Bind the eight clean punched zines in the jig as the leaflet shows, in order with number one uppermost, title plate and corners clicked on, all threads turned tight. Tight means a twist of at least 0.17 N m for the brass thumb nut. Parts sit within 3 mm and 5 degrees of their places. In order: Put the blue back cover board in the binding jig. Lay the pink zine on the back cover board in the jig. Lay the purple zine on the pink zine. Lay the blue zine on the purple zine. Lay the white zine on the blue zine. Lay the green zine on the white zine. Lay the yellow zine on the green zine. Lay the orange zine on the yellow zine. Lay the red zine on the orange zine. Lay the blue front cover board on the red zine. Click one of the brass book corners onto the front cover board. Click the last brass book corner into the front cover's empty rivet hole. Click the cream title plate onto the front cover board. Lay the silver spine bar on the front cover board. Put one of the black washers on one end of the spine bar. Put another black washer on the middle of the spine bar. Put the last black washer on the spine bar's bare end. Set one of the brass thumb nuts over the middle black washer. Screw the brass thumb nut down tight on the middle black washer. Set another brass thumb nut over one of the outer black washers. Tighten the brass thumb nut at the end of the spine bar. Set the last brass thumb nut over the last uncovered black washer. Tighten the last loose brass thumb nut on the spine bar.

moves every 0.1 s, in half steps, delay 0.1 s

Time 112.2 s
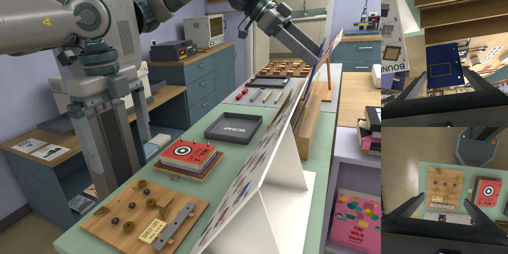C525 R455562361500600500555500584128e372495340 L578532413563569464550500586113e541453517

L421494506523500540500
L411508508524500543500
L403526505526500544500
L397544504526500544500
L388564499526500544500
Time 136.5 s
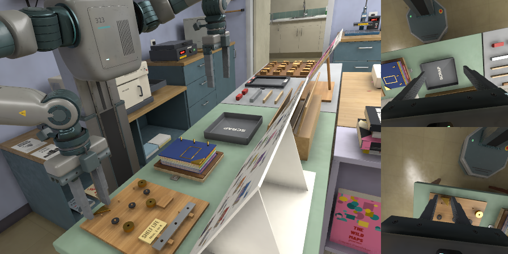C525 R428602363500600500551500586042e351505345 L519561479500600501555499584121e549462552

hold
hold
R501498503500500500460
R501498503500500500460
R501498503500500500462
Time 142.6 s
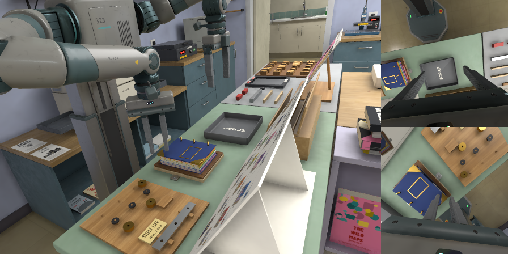C525 R464590409499600500402500479032e412504344 L519561479500600501555499584121e549462552

hold
R497498501500498500500
hold
hold
hold
R499506502501500498497
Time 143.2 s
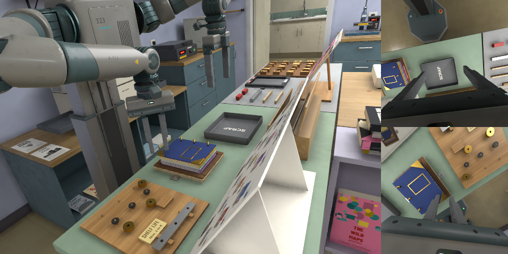C525 R464590409499600500403499474032e412504344 L519561479500600501555499584121e549462552

R499514502
R497518501
R497516501
hold
hold
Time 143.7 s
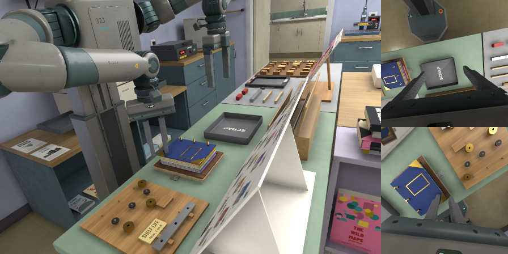C525 R463593409500600501403500474029e411506344 L519561479500600501555499584121e549462552

hold
R499498502498500499471
hold
hold
hold
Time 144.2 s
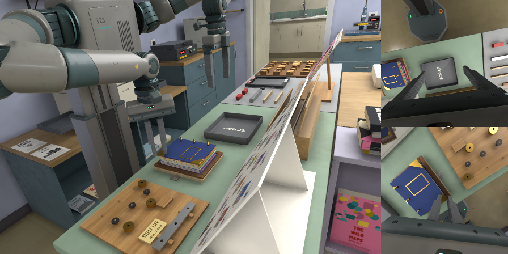C525 R464593409500600500403500474020e412506345 L519561479500600501555499584121e549462552

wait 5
R500500500
R500504500500502500500
R500508500
R499512502
R497516501500500500500
R497518501
R497520501
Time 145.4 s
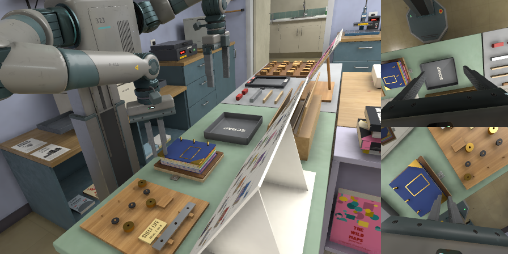C525 R464594409501600500403501475020e412507345 L519561479500600501555499584121e549462552

R498518499
R498512499
R497504501
R497494501
R497490501
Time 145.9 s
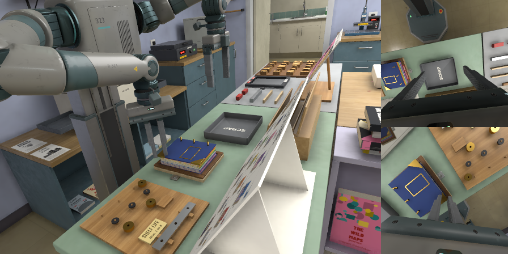C525 R464594409501600500403501474020e411507345 L519561479500600501555499584121e549462552

R497488501
R497488501
hold
hold
hold
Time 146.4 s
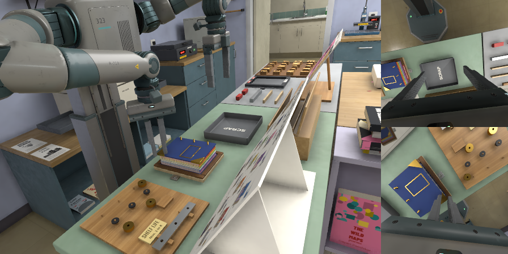C525 R464592409500600500403500474020e412506345 L519561479500600501555499584121e549462552

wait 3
R499500502
R499502502
R501504503
R502504501
hold
R499500502500500500510
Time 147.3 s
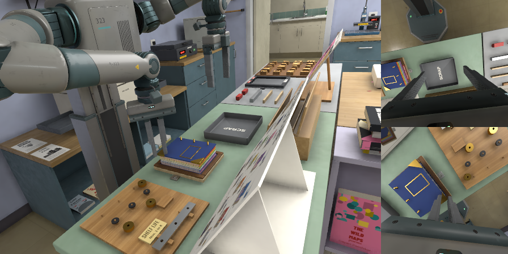C525 R464593409500600500403500475020e412506345 L519561479500600501555499584121e549462552

R499498502500500500508
hold
hold
hold
hold
R498474499
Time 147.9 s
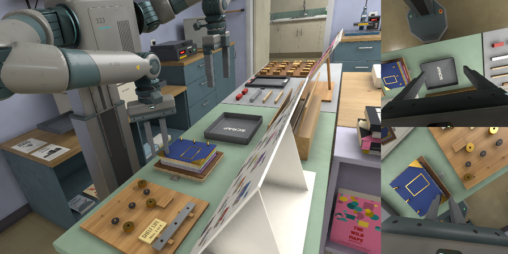C525 R464593409500600500403500475028e412506345 L519561479500600501555499584121e549462552

R498452492500498500500
R500450468500490500500
R499468440500480500500
R500486406500468500500e429474483
R500498381500460500540e420474483 L497498501
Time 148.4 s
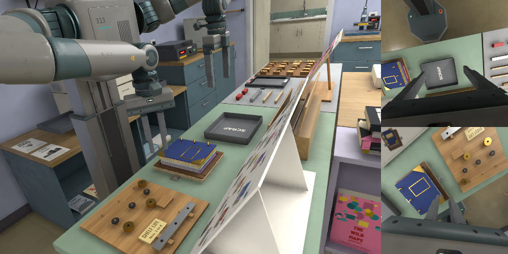C525 R464587401500600500406500466028e405501343 L519561479500600501555500584121e549462552

R502502366500454500540
R500506360498454499535
R501502359498452499500
R501502359498452499500
R501504359498452499500
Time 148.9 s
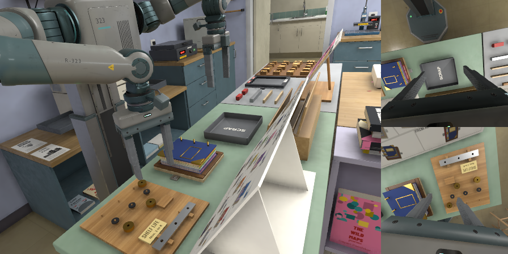C525 R465588374500600501421500438080e390498340 L519561479500600501555499584121e549462552

R500504360498454499500
R501508368498456499500
R500512381498460499500
R501526411498468499500e500506500
R500540443498480499500
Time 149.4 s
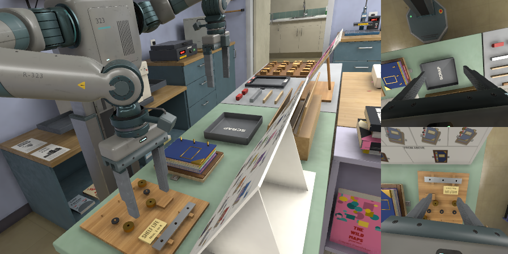C525 R465590348500600501442501418080e384499340 L519561479500600501555499584121e549462552

R499544472498488499500
R499540490
R499526497
hold
hold
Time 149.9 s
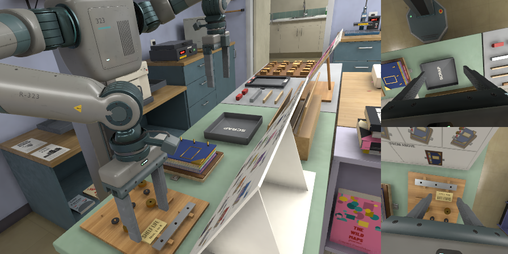C525 R465597344500600500447500415080e385501340 L519561479500600501555499584121e549462552

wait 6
R501496503
hold
hold
R500506504500500500492
R500516504
R499524506
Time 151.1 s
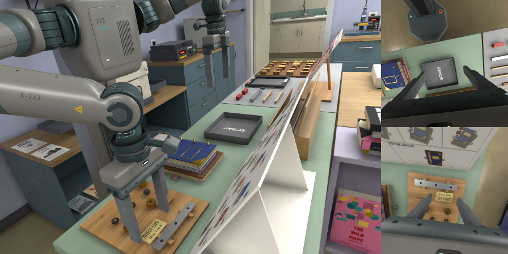C525 R465598344500600500447500415072e385502340 L519561479500600501555499584121e549462552

R500526504
R500522504
R498516503
hold
R499502502
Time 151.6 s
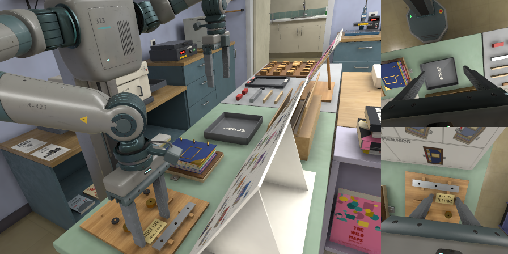C525 R465603345500600500447500415072e386504340 L519561479500600501555499584121e549462552

hold
R499498502500500500460
R499498502500500500460
R499498502500500500460
R499496502498500499490
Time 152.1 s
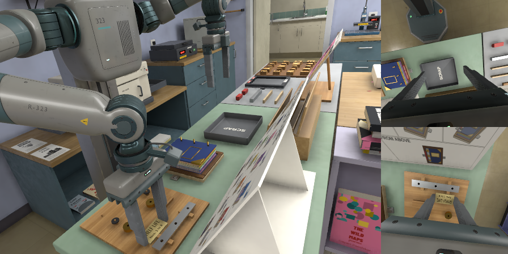C525 R465603345500600500447500415059e386504340 L519561479500600501555499584121e549462552

R499496502498500499490
R499496502500500500490
hold
hold
hold
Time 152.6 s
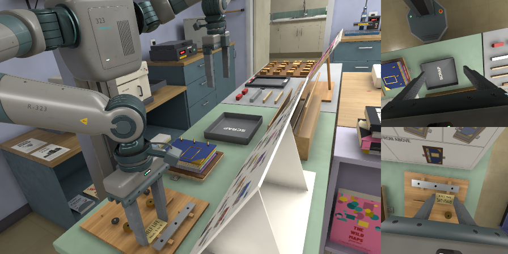C525 R465603345500600500447500415059e386504340 L519561479500600501555499584121e549462552

hold
hold
R498482503
R500464504498502499500
R501444510498512499500
R505434519500526500500e501470498
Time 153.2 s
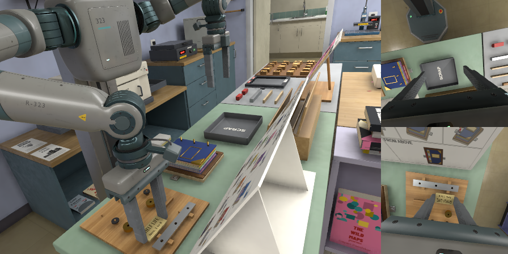C525 R466599345500600500445500416059e385502340 L519561479500600501555499584121e549462552

R513442539502550501500
R517454555501574503500
R522466567501590503500
R526472572499600502500
R525474574500604500500
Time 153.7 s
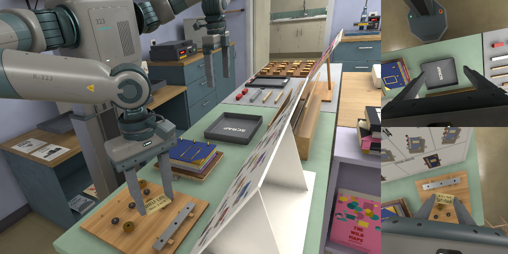C525 R469590354500600500413500451059e389499340 L519561479500600501555499584121e549462552

R524476575500606500500e544496504
R524476575500606500500e544494504
R523478577500606500500e552490506
R525484578500606500500
R524488575500606500500
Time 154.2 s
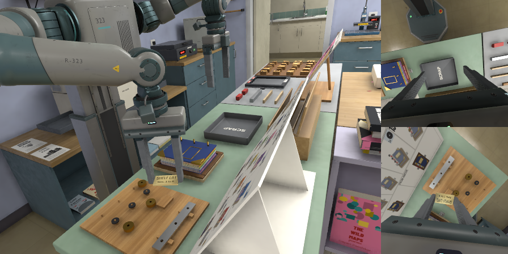C525 R474586369500600500402500522059e397497341 L519561479500600501555499584121e549462552

R524492575502606501500
R524496575502606501500
R526498576501606498500
R527498575500604500500e563508514
R525498574500604500500e562508516
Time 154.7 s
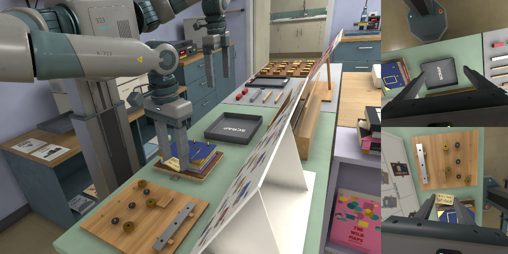C525 R480585384500600500442500581059e407500343 L519561479500600501555499584121e549462552

R524498575502606501500e563510519
R524496575500606500500e563512519 Le503502499
R524498575501606498500e562512521
R525500574501604498500
R525498571501600498500
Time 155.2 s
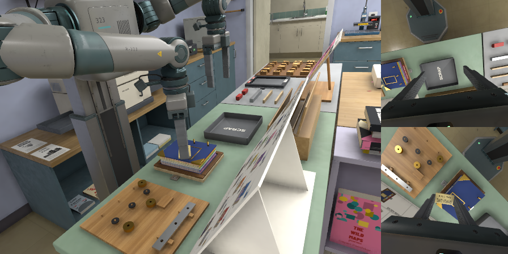C525 R485585398500600500510500599059e419501347 L519561479500600501555499584121e549463552

R519504561502584501500
R511514545502562501500
R506520526500538500500
R502522513
R500516504
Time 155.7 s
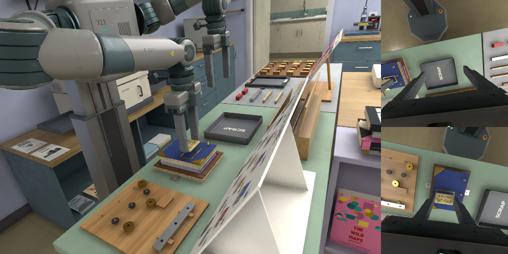C525 R488588407500600500549500587059e427505350 L519561479500600501555499584121e549463552

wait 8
R497498501
hold
R498500499500502500500
hold
hold
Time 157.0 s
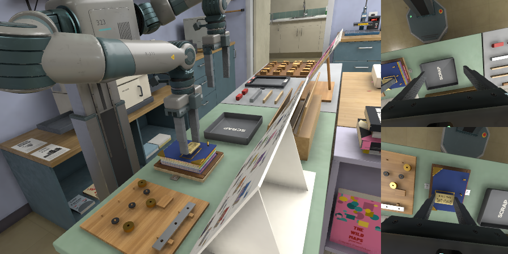C525 R488589407500600500551500586059e427506350 L519561479500600501555499584121e549463552

R497498501
hold
R497500501
R497504501
R496510500500498500500
R496514500
R496516500
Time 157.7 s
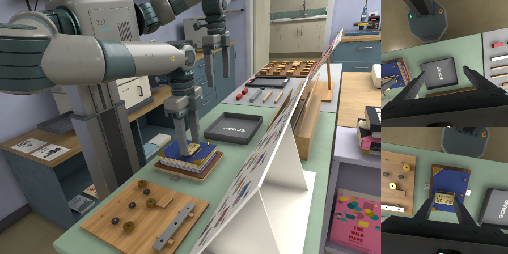C525 R487591407500600500550500586059e426507350 L519561479500600501555499584121e549463552

R496516500
R497516501
R497518501
R497518501
R497522501
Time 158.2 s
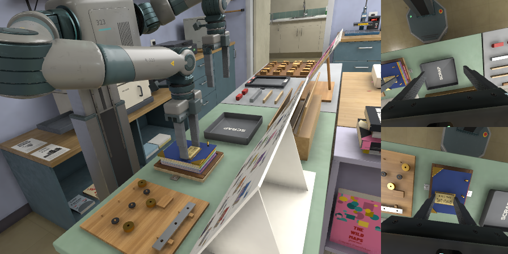C525 R487593406500600500550500587059e426508350 L519561479500600501555499584121e549463552

R497524501
hold
R497514501
R496504503
R496498503
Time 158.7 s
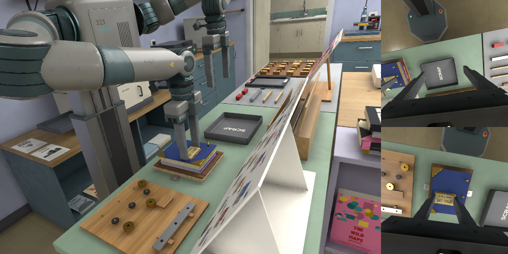C525 R487593406500600500550500586059e426509350 L519561479500600501555499584121e549463552

R496492503
R496490503
hold
hold
hold
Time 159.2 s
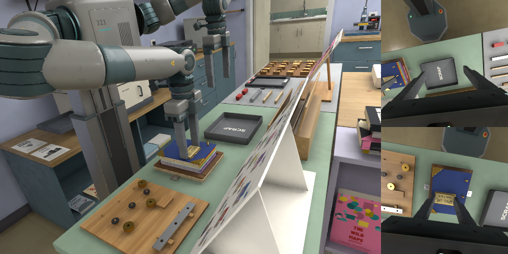C525 R487592407500600500550500587059e426508350 L519561479500600501555499584121e549463552

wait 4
R499500502
hold
R497504501
hold
R497502501
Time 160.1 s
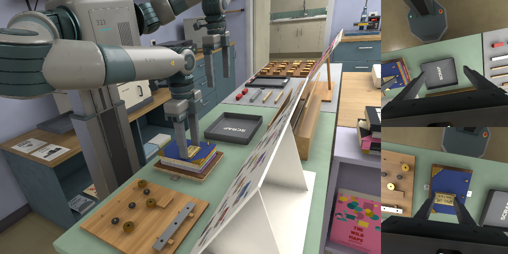C525 R487593407500600500550500587059e426508350 L519561479500600501555499584121e549463552

R499500502500500500510
R499500502500500500508
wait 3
R497498501
hold
hold
R498472499500498500500
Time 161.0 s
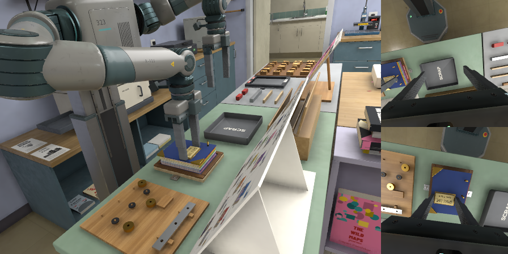C525 R487593407500600500550500587067e426509350 L519561479500600501555499584121e549463552

R498452492500492500500
R493450467500476500500
R487468438500458500500e456472480
R481486407500436500500e437474474
R477496382500420500473
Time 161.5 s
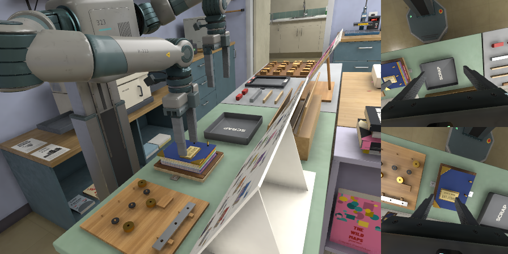C525 R486586399500600500533500595067e420503347 L519561479500600501555500584121e549463552

R475500369500408500500
R474502362498404499500
R474502362498402499500
R472502361498402499500
R472502361498402499500e438494488
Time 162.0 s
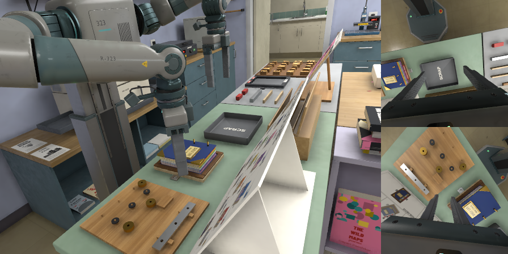C525 R481587372500600501469499595040e403501342 L519561479500600501555499584121e549463552

R474502362498402499500e448492491
R476506370498408499500e460492494
R478512383498418499500
R482526412498438499500
R488538443498458499500
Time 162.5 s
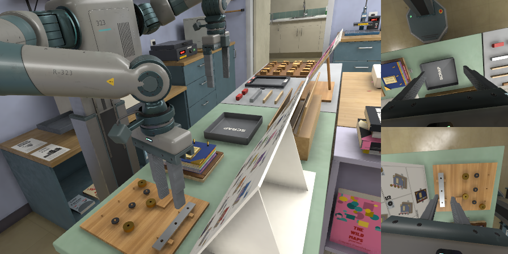C525 R477589347500600501421499561040e394501341 L519561479500600501555499584121e549463552

R493544471
R497540489
R498526499
R499512502498498499500
hold
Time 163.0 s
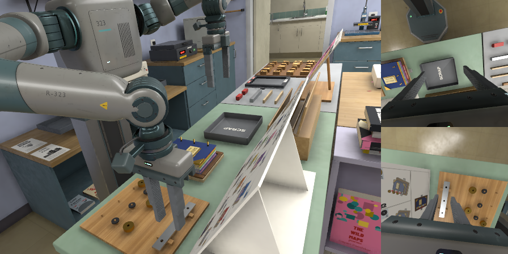C525 R476596343500600501415500553040e394504341 L519561479500600501555499584121e549463552

hold
hold
R499498502
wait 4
R500496504
hold
hold
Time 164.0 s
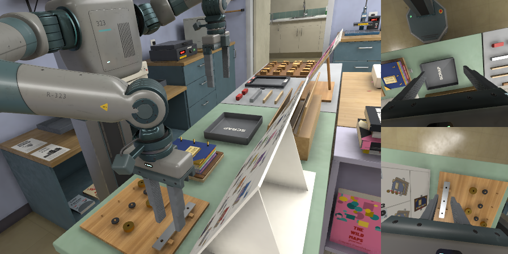C525 R476597343500600500415500553040e394504341 L519561479500600501555499584121e549463552

R501498503
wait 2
R499506502500500500492e511496501 Le505496496
R496516503
R496522503499502502500
R496524503
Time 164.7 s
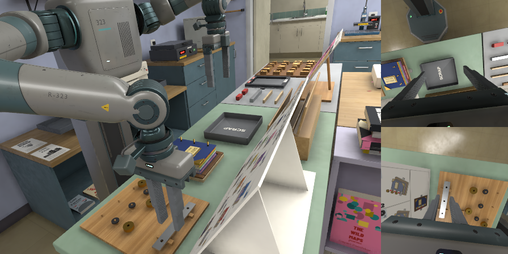C525 R476598343500600500415500553032e395504341 L519561479500600501555499584121e549462552

R499518502
R499514502
hold
hold
hold
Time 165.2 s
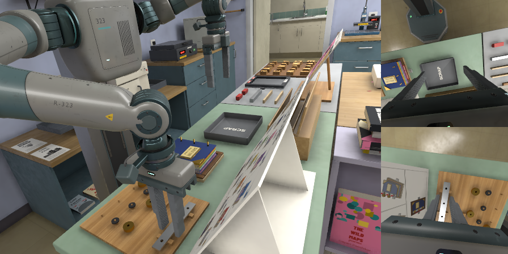C525 R476602343499600500416499554032e396506341 L519561479500600501555499584121e549462552

R499498502498500499468
hold
hold
R499498502500500500500
hold
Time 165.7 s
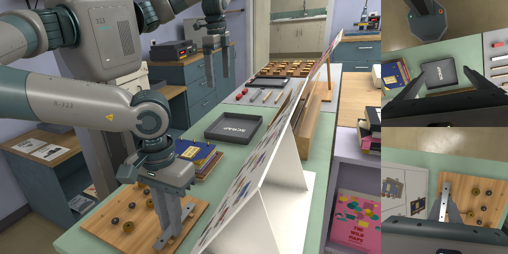C525 R476602343500600500416500554019e396506341 L519561479500600501555499584121e549462552

hold
hold
R499478502
R499460506500502500500
R501442523500512500500
R505438549500526500500
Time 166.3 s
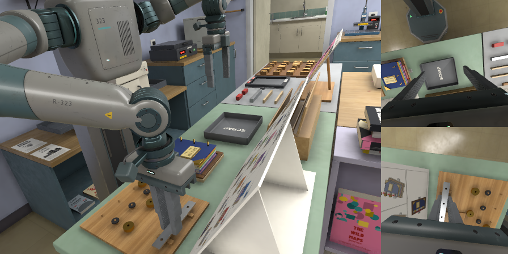C525 R476599343500600500416500554019e395504341 L519561479500600501555499584121e549462552

R511442584500546500500
R514452615500564500500e530484503
R515462637502576501500e543488506
R516466648502582501500e557490509
R515472650502586501500e567494512
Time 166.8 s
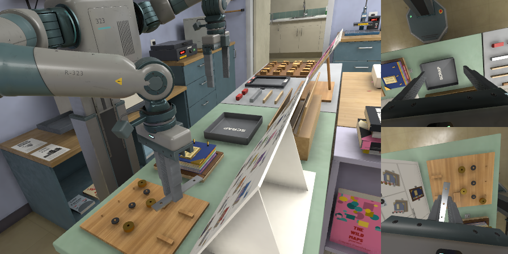C525 R479589362500600499441501581019e399500341 L519561479500600501555499584121e549462552

R516480653502586501500
R516490653502588501500
R516494653502588501500
R515498655500588500500
R516498653500588500500
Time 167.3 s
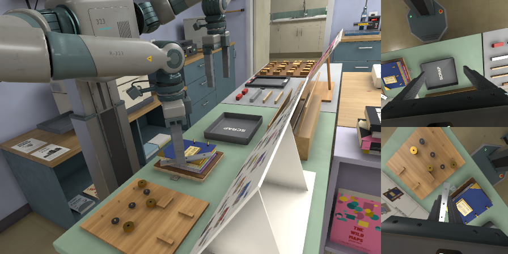C525 R482586392500600499497501600019e416502345 L519561479500600501555499584121e549462552

R515498646501584498500e604522544
R513500633501576498500e596518545
R509506599503556499500e573520538
R504512562503536499500
R501510531
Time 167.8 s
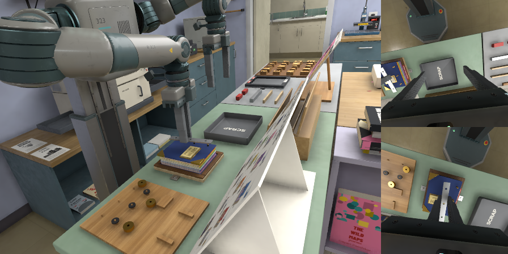C525 R485587417500600499546501589019e433506353 L519561479500600501555499584121e549462552

R498506512500508500500
hold
hold
R499498502500500500500
hold
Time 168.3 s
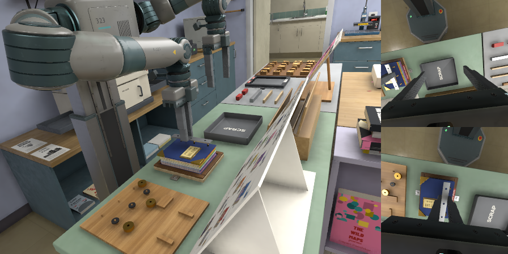C525 R485588420500600500550501586019e434507354 L519561479500600501555499584121e549462552

hold
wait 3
R496498500
R497500498
hold
hold
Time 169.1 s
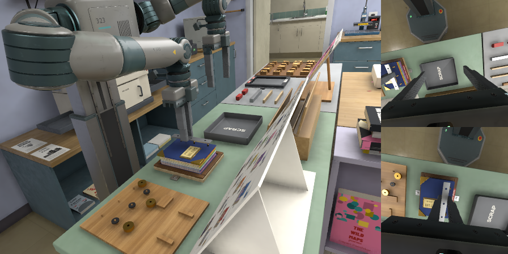C525 R485588420500600500550500586019e434507354 L519561479500600501555500584121e549462552

R497498501
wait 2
R500498504
R504498509
R507498516
R509500521501502498500
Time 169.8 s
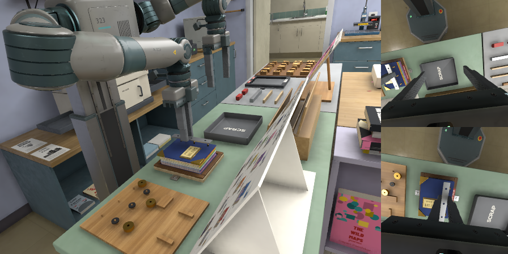C525 R486588421500600500550500586019e435507354 L519561479500600501555499584121e549462552

R508502518
R505504512
R502504505
R499506502
R499506502
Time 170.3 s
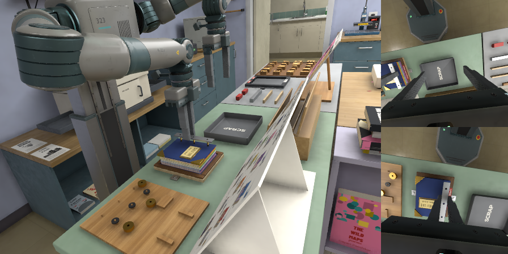C525 R487589423500600500551500586019e437508356 L519561479500600501555499584121e549462552

R499508502
hold
hold
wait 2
R497500501
R497502501
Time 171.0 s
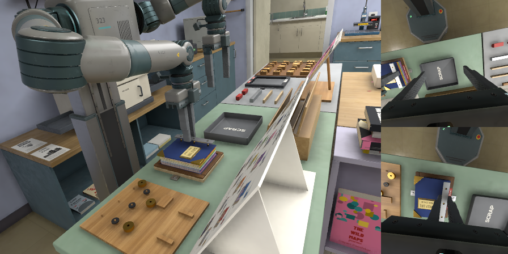C525 R487590423500600500551500586019e437509356 L519561479500600501555499584121e549462552

R497506501
R498512499
R498514499
R497514501
R497508501
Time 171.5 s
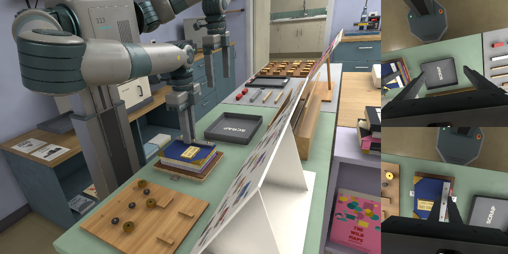C525 R487592423500600500551500586019e437510356 L519561479500600501555499584121e549462552

hold
hold
hold
R499498502500500500510
R499498502500500500507
hold
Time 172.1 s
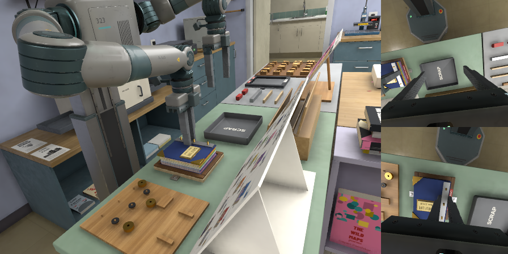C525 R487593423500600500551500586029e437511356 L519561479500600501555499584121e549462552

hold
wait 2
R497472498
R491452491
R478450469500498500500
R460468444e438470463
